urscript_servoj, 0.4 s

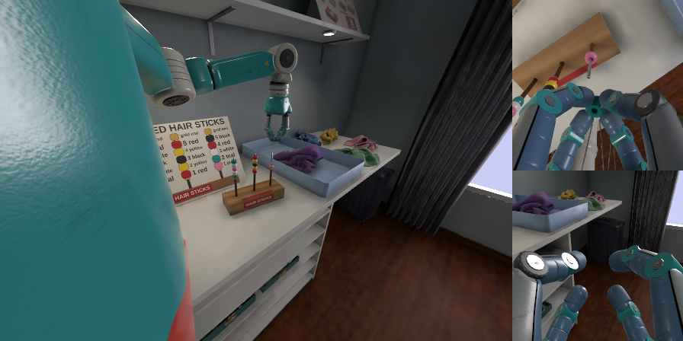R joints 3 29 -71 108 -87 -41 -123, 324 -29 145, 85 53 -1, 38 -61 -70, 30, tips 0 -22 123, 22 0 123, 0 21 123, -22 0 123. L joints 35 62 -19 82 -113 102 21, 474 507 239, 0 1 -100, 99 17 0, 12, tips 0 11 123, 13 0 123, 0 -14 124, -12 0 123. Torso joints 565. Base. Head 58 28. Camera 129 77 406, 47 75 -47, 85 -53 0
servoj([0.0571, 0.5044, -1.2403, 1.8915, -1.5230, -0.7101, -2.1545]) # right
rq_move(195) # right
set_thumb([0.000, -0.022, 0.123]) # right
set_index([0.022, 0.000, 0.123]) # right
set_middle([0.000, 0.021, 0.123]) # right
set_ring([-0.022, 0.000, 0.123]) # right
servoj([0.6107, 1.0884, -0.3388, 1.4250, -1.9802, 1.7795, 0.3691]) # left
rq_move(230) # left
set_thumb([0.000, 0.011, 0.123]) # left
set_index([0.013, 0.000, 0.123]) # left
set_middle([0.000, -0.014, 0.124]) # left
set_ring([-0.012, 0.000, 0.123]) # left
set_torso([0.565])
set_base([0.000, 0.000, 0.0000])
set_head([1.0128, 0.4884])

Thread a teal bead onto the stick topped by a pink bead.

servoj([0.0567, 0.5032, -1.2403, 1.8914, -1.5228, -0.7108, -2.1560]) # right
rq_move(196) # right
set_index([0.021, 0.000, 0.123]) # right
set_ring([-0.021, 0.000, 0.123]) # right
servoj([0.6060, 1.0913, -0.3354, 1.4274, -1.9782, 1.7769, 0.3683]) # left
rq_move(255) # left
set_thumb([0.000, 0.006, 0.121]) # left
set_index([0.005, 0.000, 0.120]) # left
set_middle([0.001, -0.005, 0.120]) # left
set_ring([-0.007, 0.000, 0.121]) # left
set_base([0.001, -0.001, 0.0173])
